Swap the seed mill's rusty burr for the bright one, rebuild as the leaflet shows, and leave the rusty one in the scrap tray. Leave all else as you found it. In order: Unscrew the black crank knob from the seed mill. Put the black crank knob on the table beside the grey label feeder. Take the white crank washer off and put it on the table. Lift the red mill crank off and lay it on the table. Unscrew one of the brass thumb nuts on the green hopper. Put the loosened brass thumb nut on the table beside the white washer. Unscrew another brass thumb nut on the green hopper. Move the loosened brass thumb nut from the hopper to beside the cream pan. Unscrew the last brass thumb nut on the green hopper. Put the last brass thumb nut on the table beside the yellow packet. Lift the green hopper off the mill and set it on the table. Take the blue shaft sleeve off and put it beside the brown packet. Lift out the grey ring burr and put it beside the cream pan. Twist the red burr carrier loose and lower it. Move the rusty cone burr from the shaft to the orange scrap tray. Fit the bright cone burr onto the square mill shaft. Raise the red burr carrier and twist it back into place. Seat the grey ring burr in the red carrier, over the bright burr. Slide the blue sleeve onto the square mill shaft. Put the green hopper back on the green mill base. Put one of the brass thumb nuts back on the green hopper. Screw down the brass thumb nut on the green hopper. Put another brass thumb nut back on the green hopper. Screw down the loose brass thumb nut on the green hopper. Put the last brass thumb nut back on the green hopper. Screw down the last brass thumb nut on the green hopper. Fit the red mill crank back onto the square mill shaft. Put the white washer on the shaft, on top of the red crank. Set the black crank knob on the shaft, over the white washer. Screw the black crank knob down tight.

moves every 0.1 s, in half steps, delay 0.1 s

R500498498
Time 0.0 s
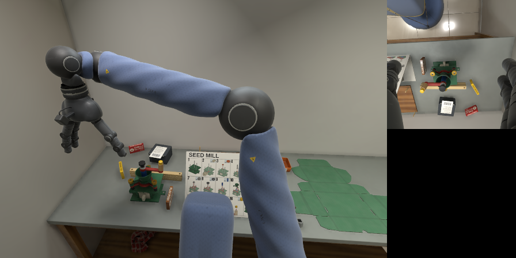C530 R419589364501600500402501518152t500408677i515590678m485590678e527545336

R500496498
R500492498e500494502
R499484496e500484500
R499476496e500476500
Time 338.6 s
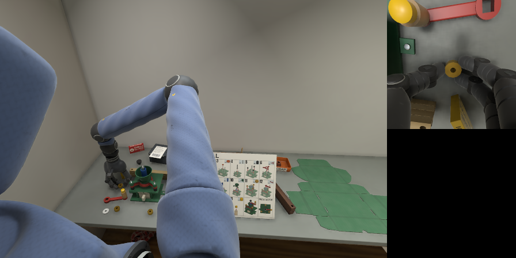C530 R397695422501600499400501501016t500480677i515520678m485517678e487554398

Rt500513495i500490497m500492497
hold
R500496498i500489497m500491497
R500490498
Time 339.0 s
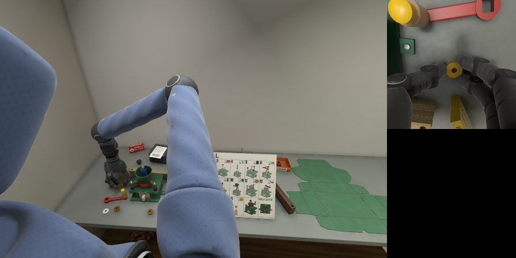C530 R397695422501600499400501501013t500482676i515520678m485517678e488554398

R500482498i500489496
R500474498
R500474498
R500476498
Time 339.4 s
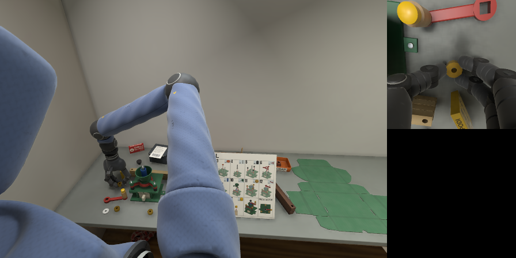C530 R397691421501600499400501501013t500482676i515519678m485516678e488551397

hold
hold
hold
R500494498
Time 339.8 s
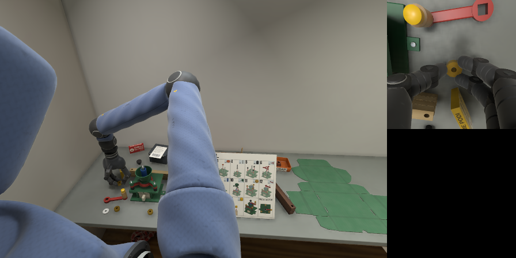C530 R397689421501600499400501501013t500482676i515518678m485516678e489550397

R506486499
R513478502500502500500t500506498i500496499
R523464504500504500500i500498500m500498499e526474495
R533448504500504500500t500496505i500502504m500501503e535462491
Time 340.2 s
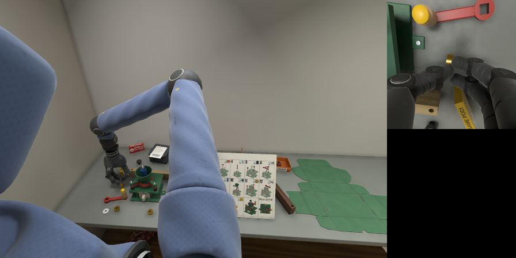C530 R400685422501600499400501503000t500493672i515509675m485509675e492547396

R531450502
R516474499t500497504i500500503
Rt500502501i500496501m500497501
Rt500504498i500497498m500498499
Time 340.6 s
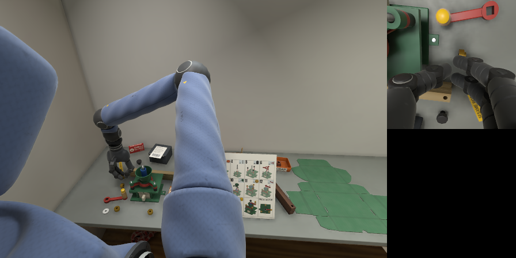C530 R404678423500600499400500503000t500490677i515510679m485510678e497542395

R498498498t500507497i500495497m500495498
Rt500500499i500501499m500501499
Rt500487501i500512501m500512501
Rt500477501i500521501m500521501
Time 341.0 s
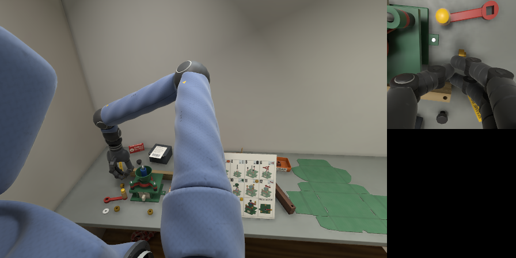C530 R404678423501600499400501503000t500491676i515510677m485510677e497542395

Rt500477501i500521501m500521501
hold
Rt500494500
hold
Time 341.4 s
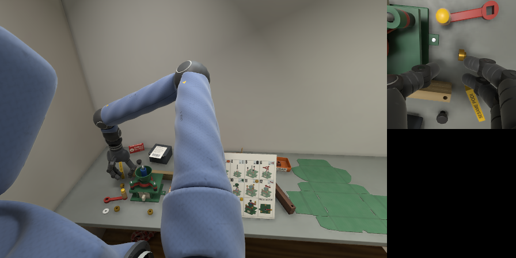C530 R404678423501600499400501503039t500468677i515530678m485530678e497542395

hold
R491504496
R480510494500498500500
R472516491
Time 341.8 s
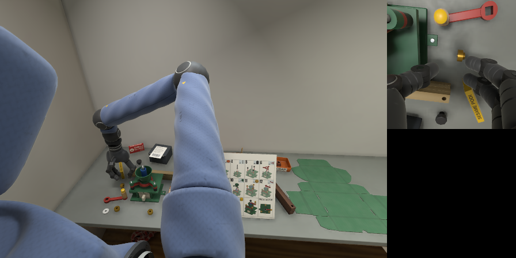C530 R402680422501600499400501503039t500468676i515531678m485530678e495543395

R468520490500496500500
R476520490
R489516494
R497508496
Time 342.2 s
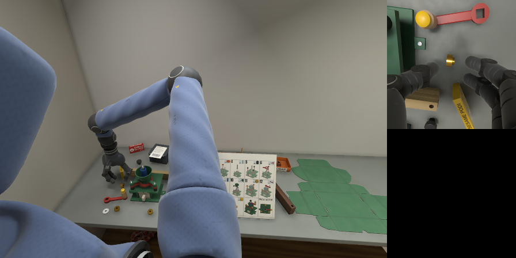C530 R398684421501600499400501501040t500468676i515531678m485530678e490547396

hold
R500498498
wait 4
R498498498
hold
hold
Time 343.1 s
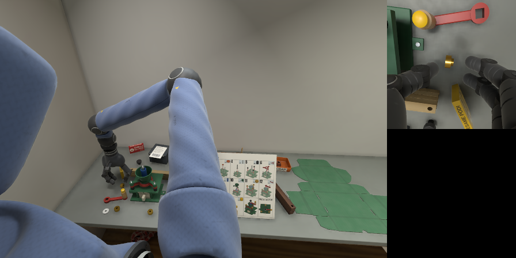C530 R397685421501600499400501501040t500468676i515531678m485530678e490547396

R494508499502506500500
R490518502502510500500
R492526501500508500500
R494528501500504500500e489522504
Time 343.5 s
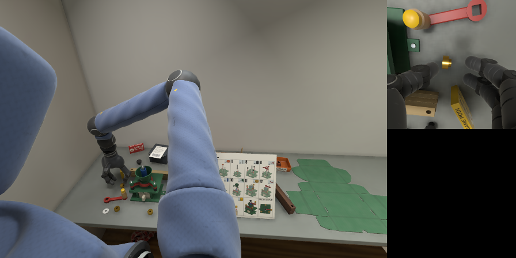C530 R396689421501600499400501506040t500468676i515531678m485530678e489551397

R498524500500502500500
R498514498
R495506497
R491500498
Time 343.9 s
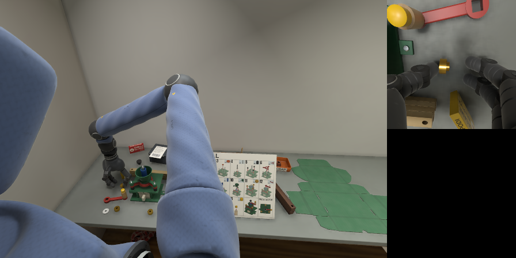C530 R395693421501600499400501507040t500468676i515531678m485530678e487553398

R487498498
R486498499
R486498499
R486498499
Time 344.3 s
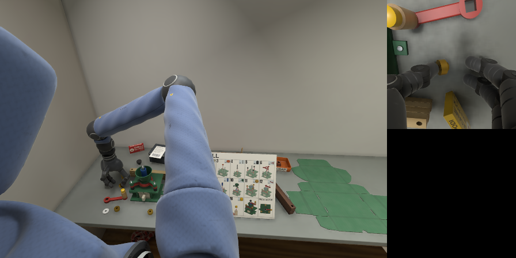C530 R393693422501600499400501507040t500468676i515531678m485530678e484554397

hold
hold
hold
R508502499
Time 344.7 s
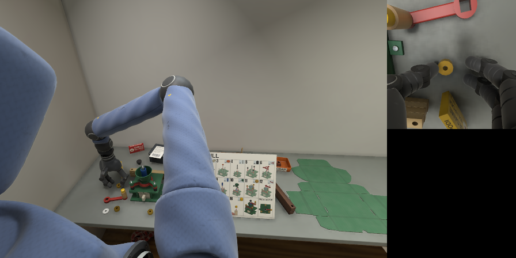C530 R392693422501600499400501507040t500468676i515531678m485530678e484554397

R514506497
R510510498
R504512499
hold
